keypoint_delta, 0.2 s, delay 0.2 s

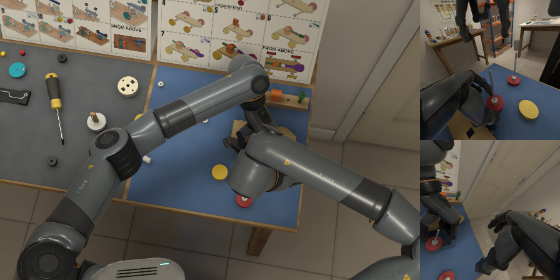R 161 1135 353, 0 100 0, 90 0 43, 79, tips 17 -1 124, 28 94 125, 6 95 125, -13 40 67. L 100 1259 446, -29 89 -34, -80 -4 60, 22, tips 18 -19 123, 26 -71 125, 6 -44 68, -13 -42 61. Camera 1289, 0 93 36, 100 0 0

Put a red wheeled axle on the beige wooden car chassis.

R500500500495499498503499502t500500500i500500500m500500500r500500500 L500503501512500490488499508t501495499i499504499m500500500r500500500
